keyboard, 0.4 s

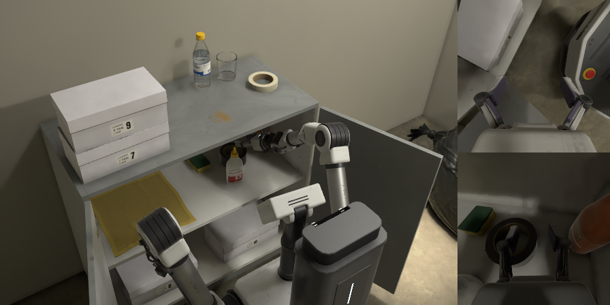R 54 1304 1645, -65 44 62, 69 2 72, 56. L -199 1436 1057, 12 97 22, 88 0 -48, 96. Camera 1844, 0 64 77, 100 1 0

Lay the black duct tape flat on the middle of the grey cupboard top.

R> a11 f27 w1 k3 q2 l5
